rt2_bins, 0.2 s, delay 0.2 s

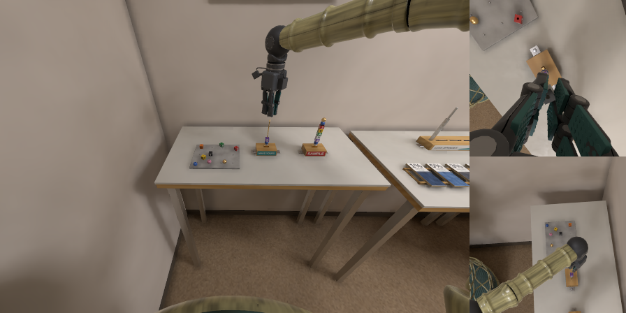R 811 -120 202, 0 0 -100, 72 -70 0, 12. Camera 136 2 497, 78 2 -62, 3 -100 0

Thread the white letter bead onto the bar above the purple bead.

0 126 128 126 128 128 128 236
